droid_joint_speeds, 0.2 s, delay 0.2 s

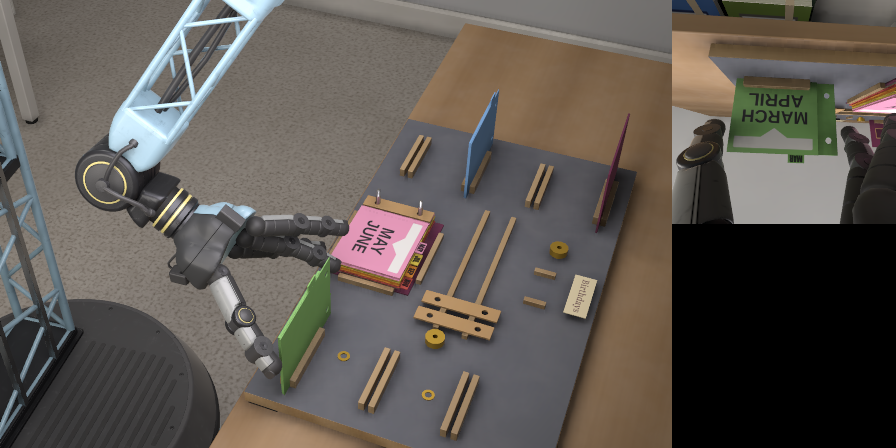R joints 2 89 -20 123 -8 -89 -71, 577 -187 100, 83 -9 -55, 11 99 0, 152, tips 0 -93 176, 30 125 157, 0 91 178, -30 124 157. Torso joints 851. Camera 867 -978 1002, -21 71 -67, 96 28 -1

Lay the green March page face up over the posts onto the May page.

[0.00, 0.03, 0.01, -0.04, 0.01, 0.01, 0.00, 0.00, 0.000, 0.000, 0.000, 0.000, 0.000, 0.000, 0.000, 0.000, 0.000, 0.000, 0.000, 0.000, 0.000]
